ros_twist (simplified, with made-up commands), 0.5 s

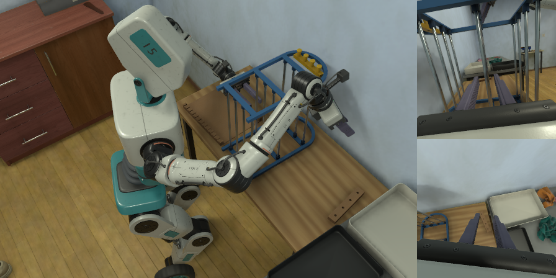R 617 -330 1219, 57 -1 -82, -2 -100 0, 36. L 474 115 924, 31 -95 0, -95 -31 0, 40. Base. Camera 97 -1033 2189, 9 62 -78, 97 -24 -8

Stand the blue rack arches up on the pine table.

right_twist: {linear: {x: 0.000, y: 0.000, z: 0.000}, angular: {x: 0.00, y: 0.00, z: 0.00}}
right_gripper: {position: 0.036}
left_twist: {linear: {x: 0.058, y: -0.171, z: 0.000}, angular: {x: 0.00, y: 0.00, z: -0.02}}
left_gripper: {position: 0.040}
cmd_vel: {linear: {x: 0.000, y: 0.000}, angular: {z: 0.000}}
